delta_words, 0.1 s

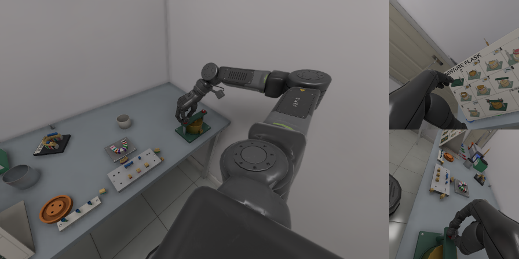R 1 445 490, 0 100 -3, -92 -1 -40, 0, tips -1 38 121, 21 41 119, 10 64 127, -10 40 60, -21 39 54. L -492 252 -215, -30 94 17, 81 35 -47, 96, tips 15 12 123, 21 -106 124, 4 -106 125, -13 -107 122, -28 -104 102. Base. Head -60 43. Camera 1318, 6 71 70, 100 -8 0

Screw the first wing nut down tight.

R left 5 up 1 away 3 tipaway 1 cw 3t518524492i500502501m496478491r500501498l500500499 L left 2 down 1 tipaway 0 B500500500
